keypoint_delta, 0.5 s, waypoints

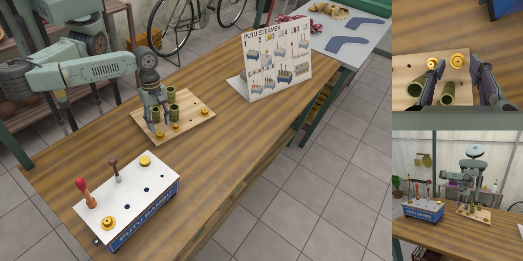R -92 690 638, 16 96 -25, -85 0 -53, 54. Base. Camera 781, 5 75 66, 100 -7 0

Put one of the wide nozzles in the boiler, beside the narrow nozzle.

R500527500500499501500499501 B500500500
